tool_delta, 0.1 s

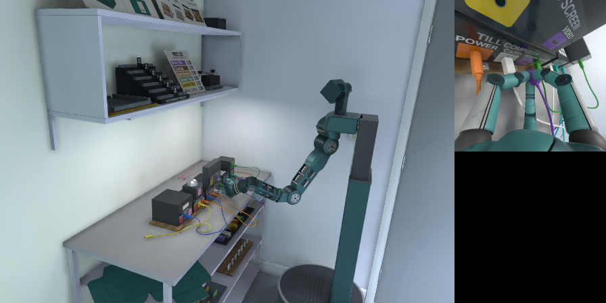R 7 778 1773, -39 35 85, 81 -31 50, 8, tips 0 -10 150, 11 6 152, -13 7 152. Base. Camera 1671, 1 30 95, 100 -4 0

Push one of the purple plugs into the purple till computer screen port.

R506494508500499498492t500501500i493496496m507496497 B500500500
